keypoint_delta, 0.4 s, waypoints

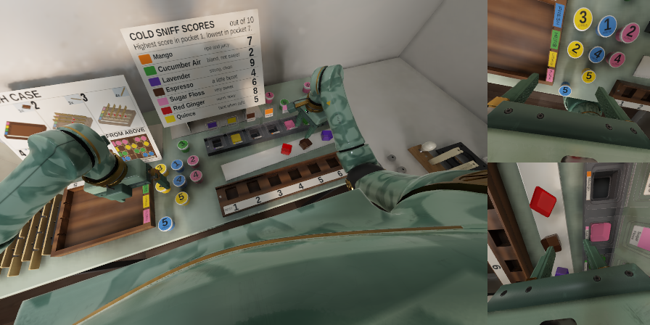R 232 504 411, 0 100 1, -45 0 89, 54. L -274 432 138, 0 100 0, 95 0 30, 110. Base. Camera 574, 0 89 46, 100 0 0

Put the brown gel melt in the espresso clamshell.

R519505467505500500496501496 L500500500 B500500500
